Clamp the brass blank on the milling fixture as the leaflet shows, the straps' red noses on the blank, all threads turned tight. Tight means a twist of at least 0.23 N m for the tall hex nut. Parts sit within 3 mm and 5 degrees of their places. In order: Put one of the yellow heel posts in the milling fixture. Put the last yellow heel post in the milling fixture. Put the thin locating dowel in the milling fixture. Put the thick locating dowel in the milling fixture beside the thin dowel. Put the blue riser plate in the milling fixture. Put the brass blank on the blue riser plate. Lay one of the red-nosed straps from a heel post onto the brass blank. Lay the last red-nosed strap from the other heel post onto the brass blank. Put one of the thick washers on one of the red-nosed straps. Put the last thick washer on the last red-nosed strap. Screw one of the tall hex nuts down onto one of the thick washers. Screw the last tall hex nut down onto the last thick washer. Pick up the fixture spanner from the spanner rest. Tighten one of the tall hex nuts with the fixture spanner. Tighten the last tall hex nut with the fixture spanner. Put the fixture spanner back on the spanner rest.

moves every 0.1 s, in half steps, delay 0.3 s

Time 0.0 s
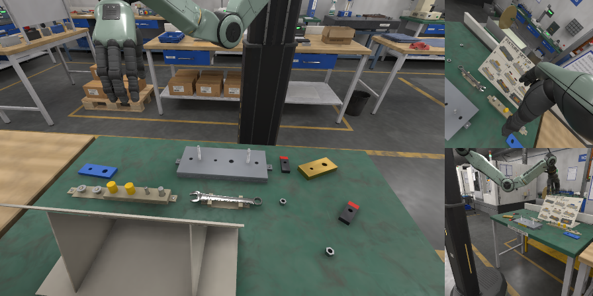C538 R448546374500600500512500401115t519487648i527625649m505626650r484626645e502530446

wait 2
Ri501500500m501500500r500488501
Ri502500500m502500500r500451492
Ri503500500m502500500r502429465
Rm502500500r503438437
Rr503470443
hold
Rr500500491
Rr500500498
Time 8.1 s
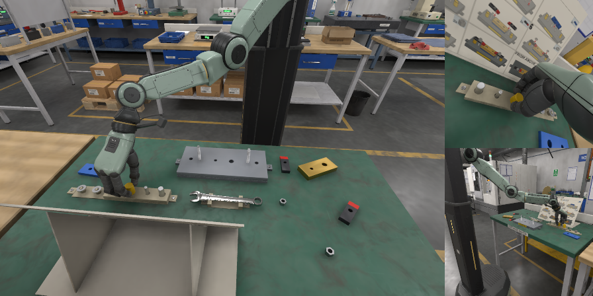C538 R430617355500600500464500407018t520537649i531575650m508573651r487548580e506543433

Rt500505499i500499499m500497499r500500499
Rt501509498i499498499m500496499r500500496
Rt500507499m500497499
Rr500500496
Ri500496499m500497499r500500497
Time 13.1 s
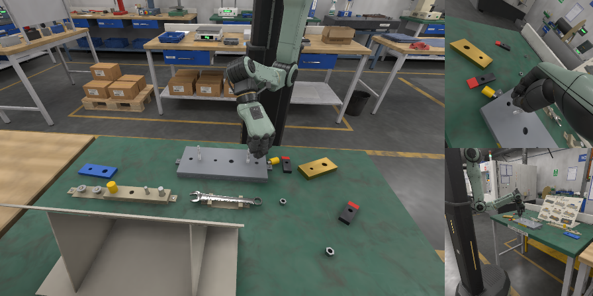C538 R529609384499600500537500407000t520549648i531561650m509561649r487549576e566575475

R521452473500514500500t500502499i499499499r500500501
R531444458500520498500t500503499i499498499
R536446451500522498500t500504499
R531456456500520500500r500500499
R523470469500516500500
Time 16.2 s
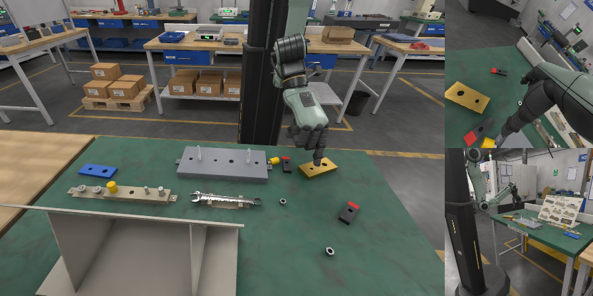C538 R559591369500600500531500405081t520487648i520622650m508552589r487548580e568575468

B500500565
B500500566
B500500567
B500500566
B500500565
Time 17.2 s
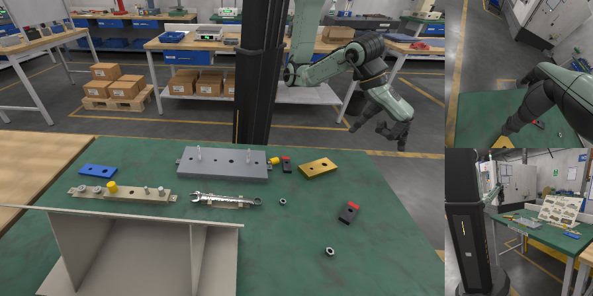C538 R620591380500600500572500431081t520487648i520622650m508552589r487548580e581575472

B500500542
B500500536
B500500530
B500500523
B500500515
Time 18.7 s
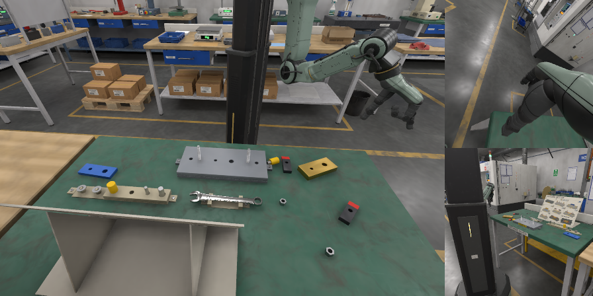C538 R640591405500600500588500453081t520487648i520622650m508552589r487548580e577575483

B440500501
B440500501
B442500501
B444500501
B448500500
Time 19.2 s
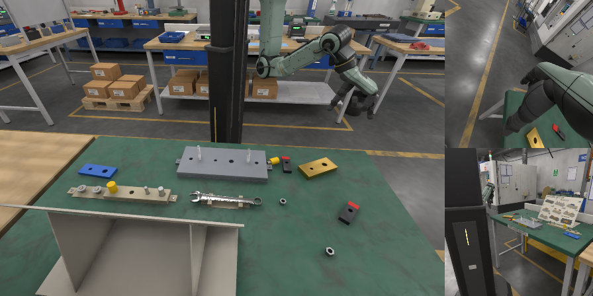C538 R615591422500600500588500453081t520487648i520622650m508552589r487548580e552575500

B454500500
B461500500
B468500501
B476500501
B486500500
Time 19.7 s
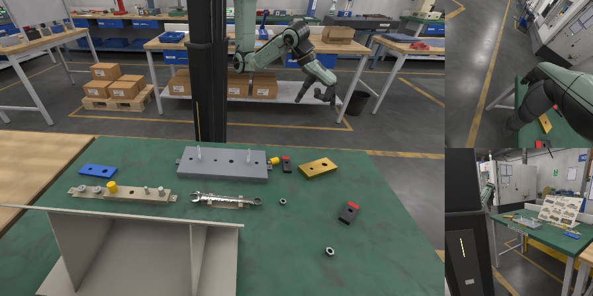C538 R590591439500600499589499453081t520487648i520622650m508552589r487548580e527575516

B495500499
B500500493
B501500484
B500500474
B500500465
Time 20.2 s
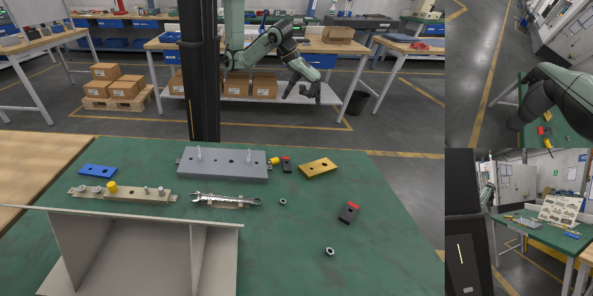C538 R580591445500600499589499454081t520487648i520622650m508552589r487548580e518575523

R496498501 B500500456
R498500498502502500500 B500500449
B500500444
R500500500500500500500 B500500440
B500500438
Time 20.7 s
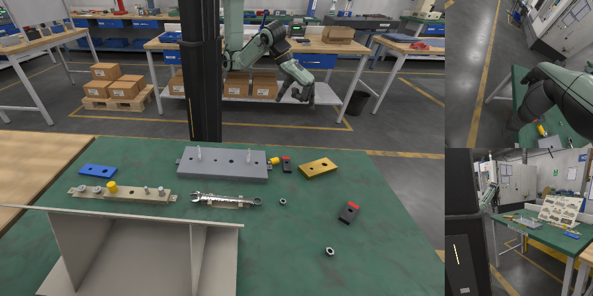C538 R570591437500600499583500444081t520487648i520622650m508552589r487548580e516575520

B500500438
R498500500 B500500439
B500500441
B500500445
R502500500 B500500451
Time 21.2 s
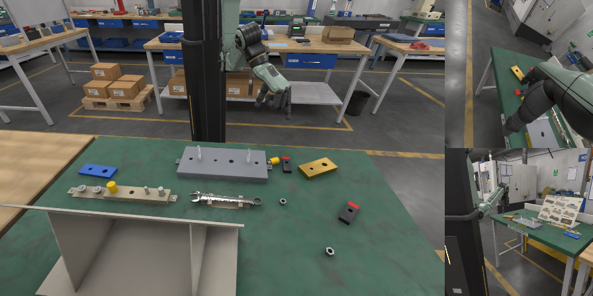C538 R544591423500600500568500426081t520487648i520622650m508552589r487548580e510575516

B500500458
B500500467
B500500476
R502500500 B500500486
hold
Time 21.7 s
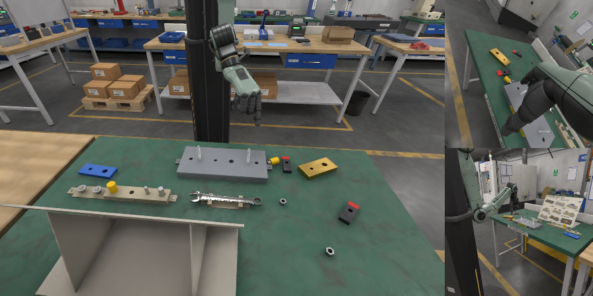C538 R519591416500600500552500414081t520487648i520622650m508552589r487548580e505575514

R502500500
hold
hold
hold
hold
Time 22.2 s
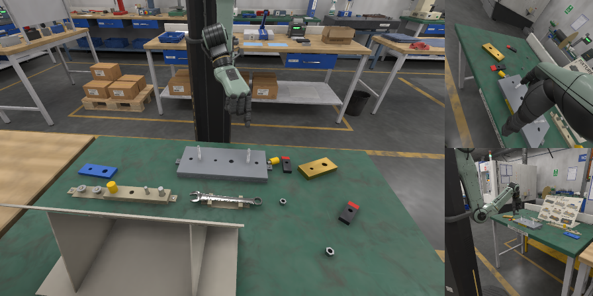C538 R513591415500600500547500412081t520487648i520622650m508552589r487548580e504575514

hold
R500492500t500507501i500497500
R502486498t500511501i500493500
R509484495497500504500t500513501i500491500
R516484490497502508500t500512500i500493499
R525494486494502509500t499511500i499493499
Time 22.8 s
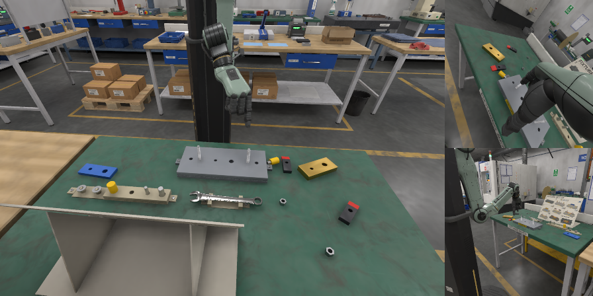C538 R513590415500600500547500412079t520488648i520620650m508552589r487548580e504575514

R531508483492502513500t499511500i499491500
R538520478491504517500t500511500i500490500
R541526474491506519500t500511500i500489500
R543530473489504520500t500510500i500489500
R545532473489504520500t500510500i500489500
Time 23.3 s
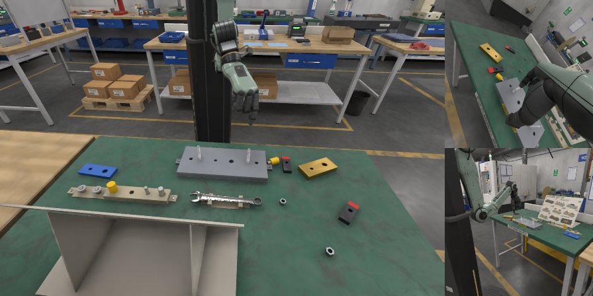C538 R518589412492600496546500411053t519507649i519607650m508552589r487548580e505575512

R547532473489504518500t500501500i500497500
R547532473489504520500t501512498i502487498m500500497r500500498
R545532473489504520500t500499500i500498500m500500501r500500501
R545532473489504518500t500502500i500497500m500500501r500500501
R545532473491504519500t500507499i500493499m500500501r500500499
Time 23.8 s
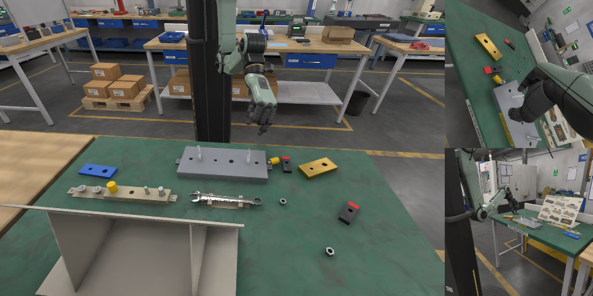C538 R529597404473596488542501409031t519522649i519591650m508552589r487548580e508575512

R543532473491502521500t500500501i499500500m500501500r500501500
R543534473491502521500t500505499i500495499r500500499
R541536474491504519500t500496501i499505501m500500501r500500501
R531536483494502513500
R520534489495500507500
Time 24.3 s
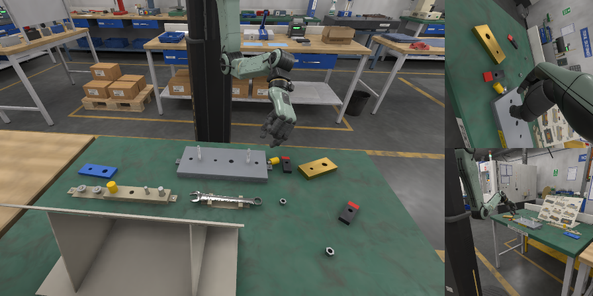C538 R541605396454587482538501407019t520529648i520583649m508552589r487548579e513574507

R509528493497500504500
R502518498
R500510500
hold
hold
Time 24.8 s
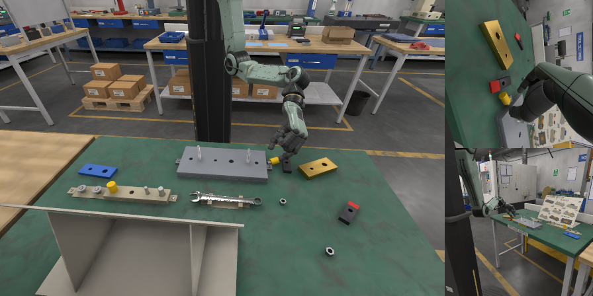C538 R548614391444580479536500407025t519525649i520587650m508552590r487548580e519572502

hold
hold
hold
R498500500
hold
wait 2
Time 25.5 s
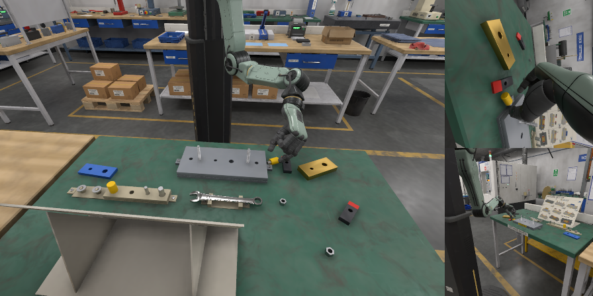C538 R548615391444580479536500407025t519525649i519587650m508552590r487548580e519572502

R500508500t500505500i500497500
R500518502498502500500t500507500i500495500
R500528502
R500532502t500505500i501495500
R500528500t500505500i501495500
R502520500i501495500
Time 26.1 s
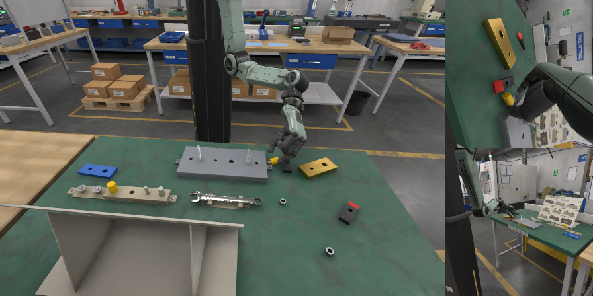C538 R547617391444580479536500407023t519527649i520586650m508552590r487548580e518572502

R502510500500500500500t500504500i500495500
Rt500504500i500495500
Rt500501500i500495500
Ri501494500
Rt500502499i500498499
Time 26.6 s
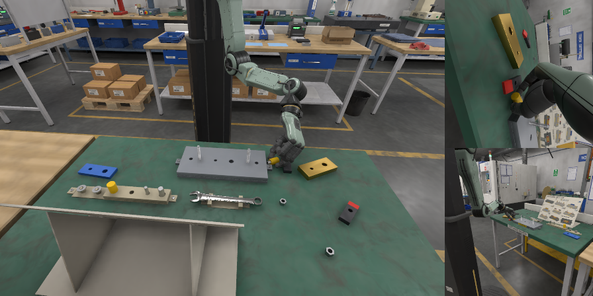C538 R548624391444580478535499406011t519535649i521579650m508552590r487548580e519572502

Rt501507498i501495498m500500499r500500499
Rt501511497i501492497m500500496r500500497
Rt501512497i502489497r500500496
Rm500500496
R498496500m500500496r500500497
R498490500m500500496r500500497
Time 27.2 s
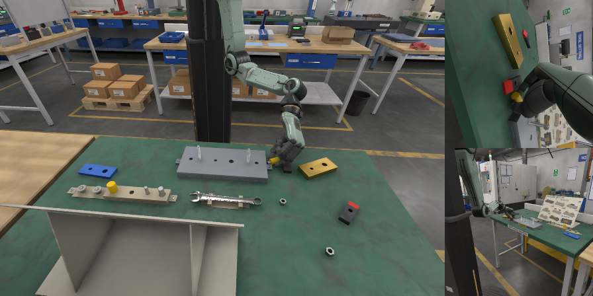C538 R548624391444580478535499406007t519537648i521576650m508552589r487548579e519572502

R500484500t501509498i501491498m500500496r500500497
R500478500t500506499i500494499m500500496r500501497
R500470500500500498500t500504499i500495499r500501497
R498462498503502494500t501506499i501494499m500501498
R493462495506502487500t501507498i501493498r500501498
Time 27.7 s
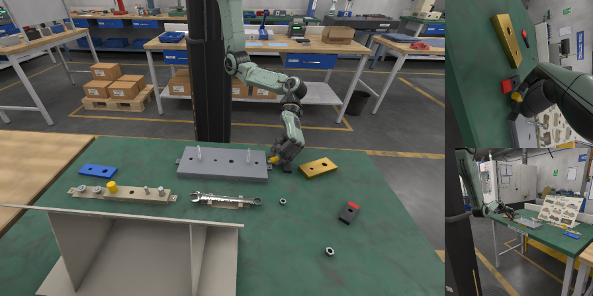C538 R547622391444580479535499406007t519538648i521576650m508552582r487548573e518572503

R487468494507502479500t501508498i501492498m500501498
R481476495510502473500t500509497i501491497r500501498
R479482494513502468500t500510497i501490497m500500498r500501498
R479486493512502465500t501511497m500500498
R481486491511504467500r500501499
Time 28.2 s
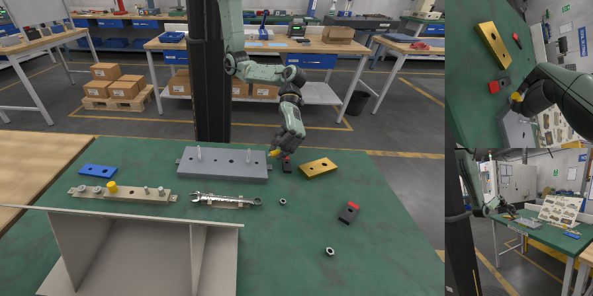C538 R546613390452586482534499406008t520537649i521576650m508554579r487550570e517572502

R479486493511504467500
R479486493512502465500
R479488493512502465500
R479488493512504465500
R479490494512504465500
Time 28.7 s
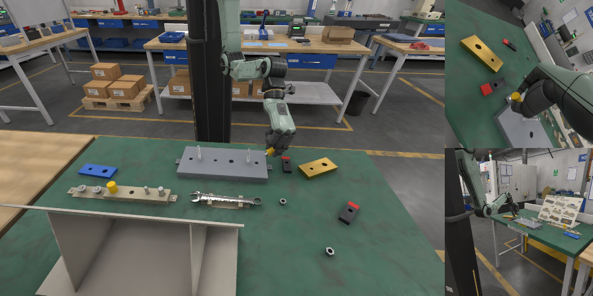C538 R542610389481598493532500405007t519538648i521575650m508554576r487552568e513572500

R479490493511502467500
R479488493512502465500
R479488493510504465500
R477490494510504465500
R477492494512502465500
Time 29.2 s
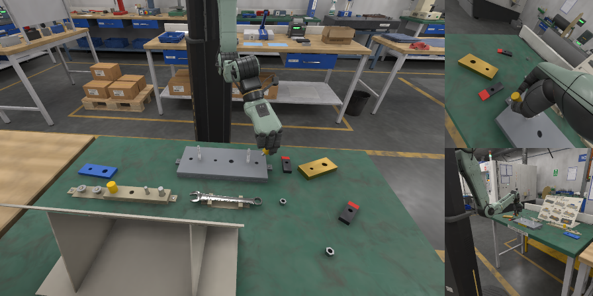C538 R538607388511599503530500404007t519538648i521575650m508554576r487552568e508572496

R479492494511502467500
R481492493509504467500
R481492495510504465500
R479492494510502465500
R479496494509502467500
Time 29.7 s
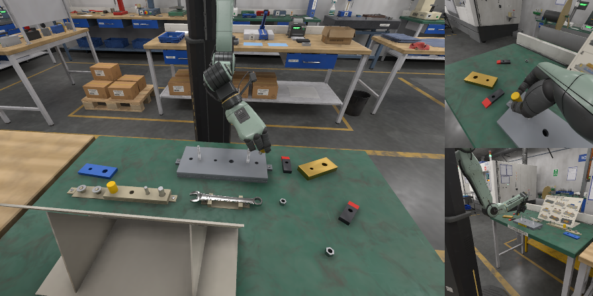C538 R533604386546588513527500404007t519538648i521575650m508554576r487552568e502570491

R483502495509504469500
R487518496506504475500
R490536496503502482500
R494542499502500490500
R498534500
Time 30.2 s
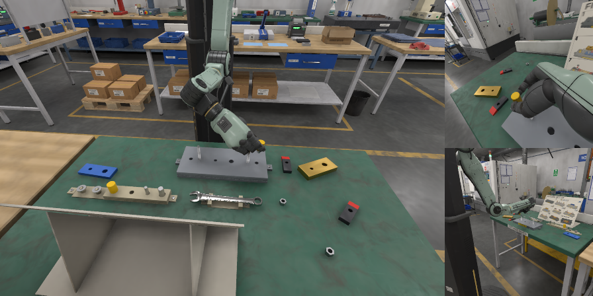C538 R529602385572567519524501403007t519538648i521575650m508554576r487552568e496568487

R500520500
hold
hold
hold
R502508502500502502500
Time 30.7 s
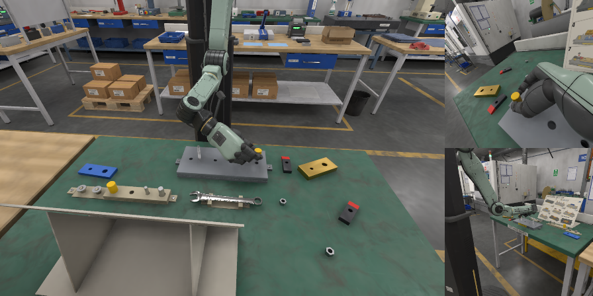C538 R528610385578560519524500403007t519538648i521575650m508554576r487552568e495567484

R502518502498502502500
R502520502
R500516500
R500516500
R500516500
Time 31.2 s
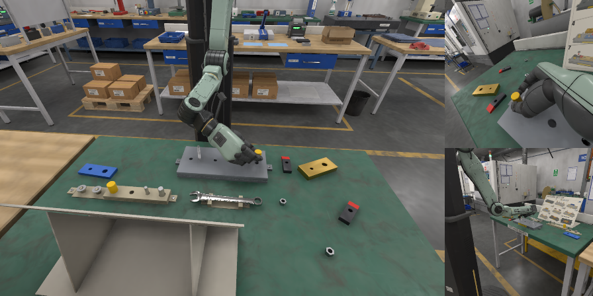C538 R528612385577561518523499403007t519538648i521575650m508554576r487552568e495568485

R500510500
hold
hold
R500500500t501508498i501492498
R500498500t500503499i500497499
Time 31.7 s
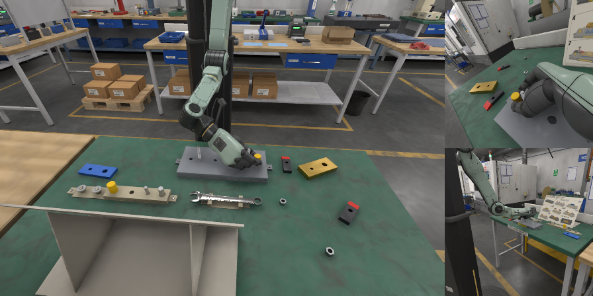C538 R528616385577561518523499403007t519538648i521575650m508554576r487552568e495567485

R500496500t500499500i500501500
R500492500
R500480500t500499500i500501500
R500470500500500502500
R502462500499500508500t501497500i500503500
R502460502496500513500t501493500i499506500m500499503r500499503
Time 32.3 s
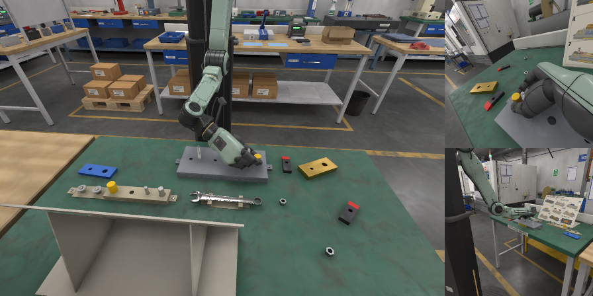C538 R528615385577561518523499403010t519536649i521577650m508554576r487552568e495567485

R504472503494500521500t501491500i499508500m500497505r500499506
R506486501493500529500t500493500m500498509r500499506
R506492501493498533500m500499508r500499507
R506496501493498533500m500501507r500499506
R506496501493500533500m500502504r500498505
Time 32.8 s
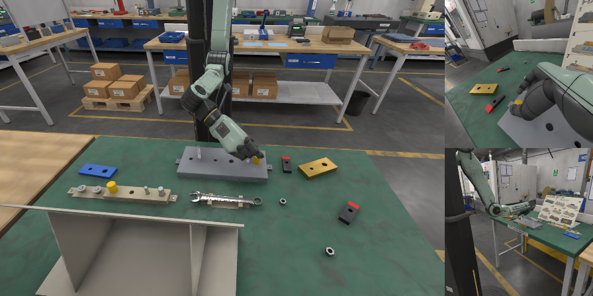C538 R528607385568572515523499403020t520529649i520584650m508552580r487551572e497569488

R506496501490500535500m500501502
R506496501490500535500m500501502
R506498503492500535500
R508498501492500535500
R508498501492500535500
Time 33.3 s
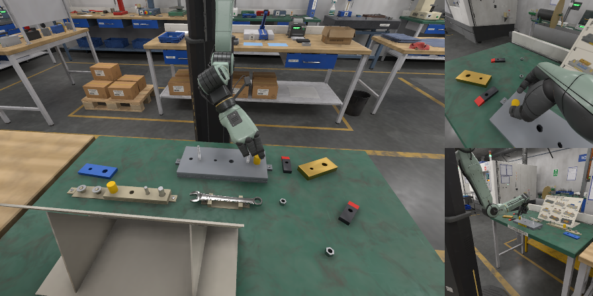C538 R528607385544589510524499403023t519526649i520586650m508552588r487548579e501570492

R506498501493500533500
R506498503493500529500
R504498503494500521500
R502498500496500513500
R502500498499498508500
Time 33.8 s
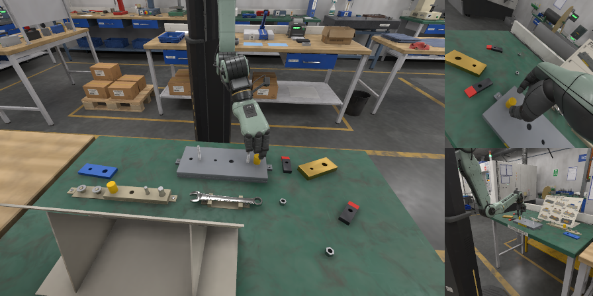C538 R528606385512599503523500403024t519526649i520586650m508553589r487548579e506571495

hold
R500500500500500500500
hold
hold
Rt500496501i500506501m499500505
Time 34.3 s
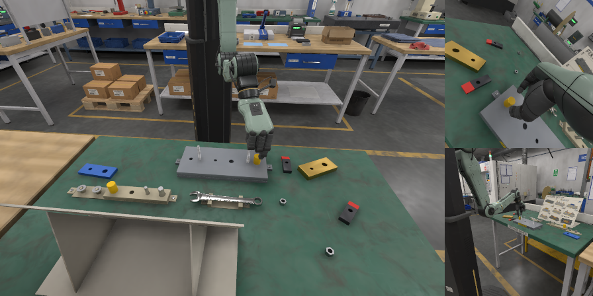C538 R529606385500600500524500403024t519526649i520586650m508553589r487548579e508572496

Rt500484502i502515502m498506526
Rt500472501i505526501m498531551
Rt500468499i509531498m500556552
Rt501476497i505523497m502566533
Rt500486497i506514498m501540511
Rm501522501
